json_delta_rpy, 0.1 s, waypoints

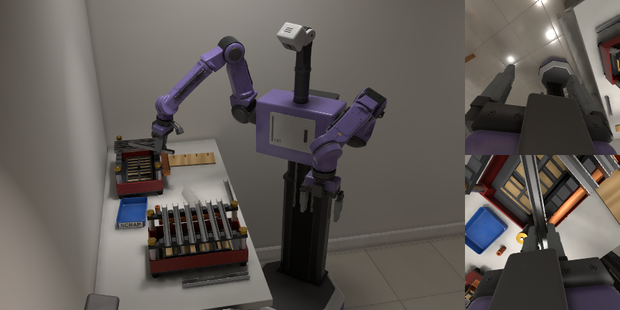R 358 -502 1075, 2 -25 -97, -100 -7 0, 19. L 601 301 1161, 0 0 -100, 0 -100 0, 94. Base. Camera 1759 678 1975, -76 -45 -46, -50 86 -1

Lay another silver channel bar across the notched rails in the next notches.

{"right": {"position": {"x": -16.4, "y": -46.6, "z": -4.1}, "rotation": {"roll": -0.5, "pitch": 0.0, "yaw": 21.0}, "grip": 0.00}, "left": {"position": {"x": -0.2, "y": -0.2, "z": 0.4}, "rotation": {"roll": 0.0, "pitch": -0.1, "yaw": 0.0}}, "base": {"forward": -0.1, "left": 0.0, "turn_left": 0.0}}
